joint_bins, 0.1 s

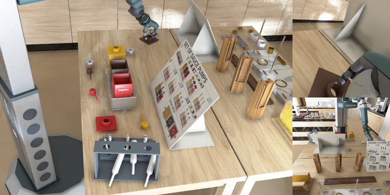R joints 0 93 65 -16 13, 688 22 880, 3 14 -99, 98 -18 1, 18, tips 15 23 124, 15 68 126, 7 44 67. Torso joints 967. Base. Camera -341 -1156 1723, 51 58 -64, 78 -62 7

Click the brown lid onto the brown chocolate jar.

133 118 146 121 127 7 128 129 127 128 127 128 128 128 126 128 128 128 128
